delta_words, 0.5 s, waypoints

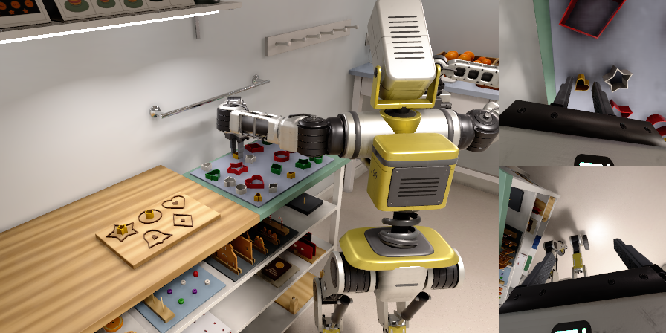R 594 521 1258, 0 100 0, 100 0 3, 110. L -70 692 1433, 1 100 0, 63 0 -78, 36. Base. Camera 722, -1 47 88, 100 3 0

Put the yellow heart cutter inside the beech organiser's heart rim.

R right 0 L down 4 tipaway 0 close 16 B500500500
